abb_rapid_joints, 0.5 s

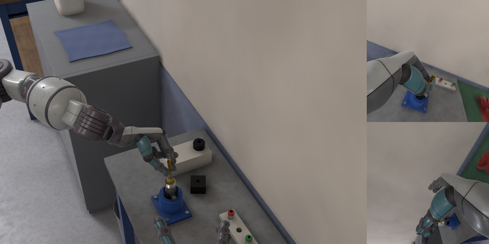R joints 73 60 -12 128 75 -41 123, 691 -182 362, 23 96 17, 92 -16 -36, 119, tips 21 -14 152, 30 130 154, 6 130 155. L joints 127 66 -83 127 52 -56 121, 747 156 181, 33 -70 -63, -87 -48 7, 0, tips 21 -43 153, 25 -67 155, 9 -55 79. Torso joints 292. Base. Camera 491 -685 1123, 25 71 -66, 94 -34 0
T_ROB_R: MoveAbsJ [72.8,60.3,-12.4,128.3,74.8,-41.3,123.1], vmax, fine, tool0;
T_ROB_R: g_MoveTo 119.0;
T_ROB_R: Set_thumb [21.3,-13.6,151.9];
T_ROB_R: Set_index [30.0,129.6,153.6];
T_ROB_R: Set_middle [5.7,130.3,154.5];
T_ROB_L: MoveAbsJ [126.5,66.2,-83.4,127.2,52.0,-55.9,121.4], vmax, fine, tool0;
T_ROB_L: g_MoveTo 0.0;
T_ROB_L: Set_thumb [21.4,-42.6,153.1];
T_ROB_L: Set_index [24.6,-67.2,155.2];
T_ROB_L: Set_middle [8.9,-55.4,78.5];
Set_torso [291.9];
Set_base [0.0,0.0,0.0];

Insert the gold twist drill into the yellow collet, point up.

T_ROB_R: MoveAbsJ [72.5,60.3,-12.4,128.4,74.8,-41.1,123.0], vmax, fine, tool0;
T_ROB_R: Set_thumb [21.2,-13.5,151.9];
T_ROB_R: Set_index [30.0,129.5,153.6];
T_ROB_L: MoveAbsJ [126.1,66.4,-85.2,127.4,50.0,-54.6,122.6], vmax, fine, tool0;
T_ROB_L: Set_thumb [23.4,-52.9,150.4];
T_ROB_L: Set_index [26.9,-56.0,151.4];
T_ROB_L: Set_middle [8.8,-55.4,78.4];
Set_torso [293.3];
